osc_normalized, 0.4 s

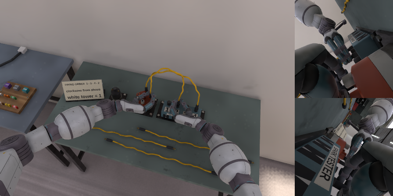R 825 -131 120, 90 43 1, -43 90 1, 8, tips 20 44 153, 34 73 154, 12 70 155. L 817 35 137, 92 -39 2, 39 92 -1, 7, tips 20 -47 152, 34 -76 155, 10 -73 155. Camera 143 -172 1149, 53 17 -83, 29 -96 -2

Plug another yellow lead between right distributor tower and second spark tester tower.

[-0.037, 0.023, 0.070, 0.005, 0.001, -0.011, 1.00, 0.000, 0.000, 0.000, 0.000, 0.000, 0.000, 0.000, 0.000, 0.000, -0.015, -0.013, 0.047, 0.000, 0.000, 0.000, 1.00, 0.000, 0.000, 0.000, 0.000, 0.000, 0.000, 0.000, 0.000, 0.000]
